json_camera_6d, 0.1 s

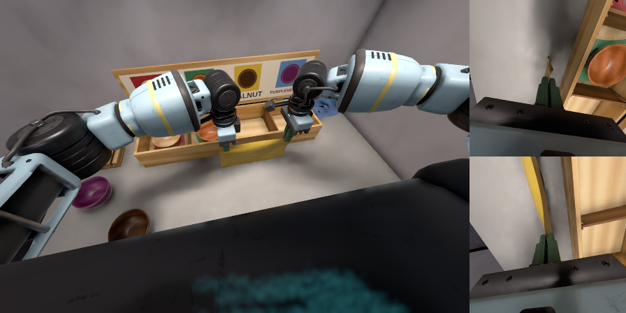R 185 -67 555, 1 57 82, -20 -80 56, 3. L -30 -33 531, 0 57 82, -19 -81 56, 2. Base. Head -12 55. Camera 551, 0 -57 -82
{"right": {"position": [0.185, -0.067, 0.555], "rotation": [-0.981, 0.164, -0.106, -0.195, -0.805, 0.560], "gripper": 0.003}, "left": {"position": [-0.030, -0.033, 0.531], "rotation": [-0.982, 0.155, -0.107, -0.188, -0.810, 0.555], "gripper": 0.002}, "base": [0.000, 0.000, 0.000], "head": [-0.201, 0.967]}

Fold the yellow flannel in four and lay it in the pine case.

{"right": {"position": [0.190, -0.042, 0.554], "rotation": [-0.981, 0.164, -0.106, -0.195, -0.830, 0.522], "gripper": 0.005}, "left": {"position": [-0.026, -0.008, 0.530], "rotation": [-0.982, 0.157, -0.104, -0.188, -0.830, 0.525], "gripper": 0.000}, "base": [0.000, 0.000, 0.000], "head": [-0.201, 0.967]}
